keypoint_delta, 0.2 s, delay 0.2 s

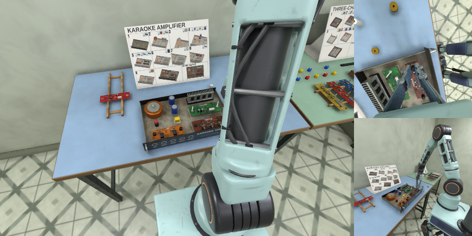R 216 575 435, 0 100 0, 20 0 -98, 13. Base. Camera 644, 0 81 59, 100 0 0

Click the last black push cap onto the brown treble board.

R501505501503500487498500512 B500500500
